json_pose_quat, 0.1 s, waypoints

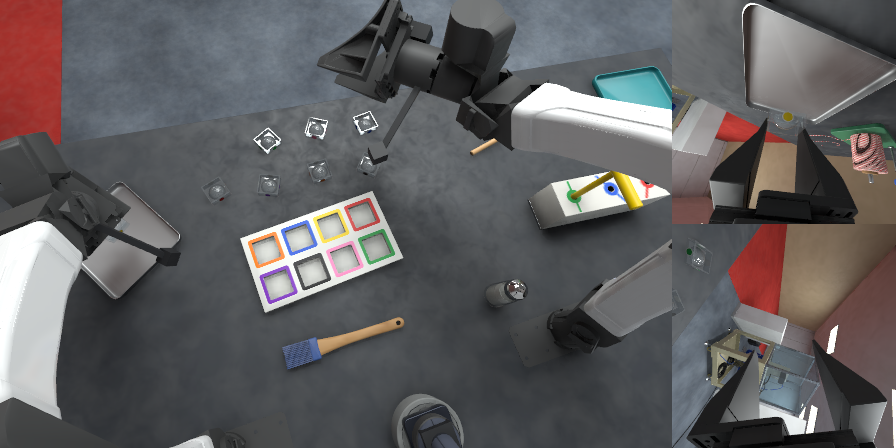R 528 -19 206, 73 66 -17, -21 45 87, 70. L 456 388 69, 49 34 -80, -62 78 -5, 39. Camera 173 116 644, 29 -14 -95, -31 -95 4
{"right": {"position": [0.528, -0.019, 0.206], "rotation": [0.396, 0.130, 0.754, 0.507], "gripper": 0.070}, "left": {"position": [0.456, 0.388, 0.069], "rotation": [0.305, -0.318, 0.894, 0.081], "gripper": 0.039}}

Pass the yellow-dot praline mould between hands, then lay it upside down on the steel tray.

{"right": {"position": [0.527, -0.020, 0.205], "rotation": [0.390, 0.129, 0.756, 0.510]}, "left": {"position": [0.455, 0.390, 0.065], "gripper": 0.036}}
